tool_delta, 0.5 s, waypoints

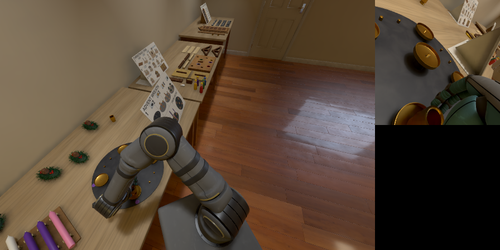R -259 700 227, 0 100 0, 5 0 100, 38, tips 13 14 105, 18 64 106, 3 65 105. Base. Head -22 48. Camera 765, 0 74 67, 100 0 0

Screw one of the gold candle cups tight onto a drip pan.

R500498500500500353501t500500500i500500500m500500500 B500500500 E502500
